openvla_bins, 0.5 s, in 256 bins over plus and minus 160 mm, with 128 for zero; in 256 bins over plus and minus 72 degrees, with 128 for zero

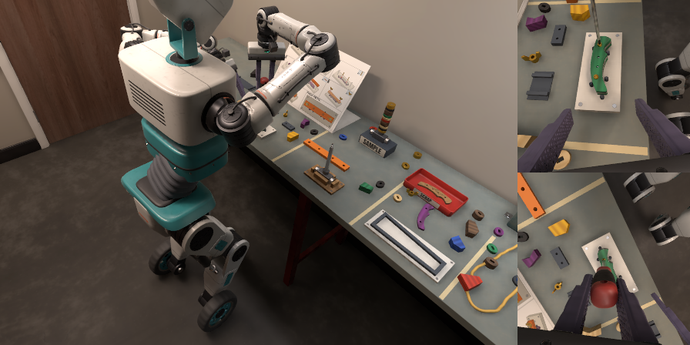R 20 -326 1323, -5 72 70, -100 1 -8, 33. L -95 -301 1480, 40 86 32, -63 52 -58, 90. Base. Camera 889, 5 -72 -70

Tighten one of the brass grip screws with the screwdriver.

129 128 128 123 204 202 0 128 128 128 128 128 128 180 128 128 128
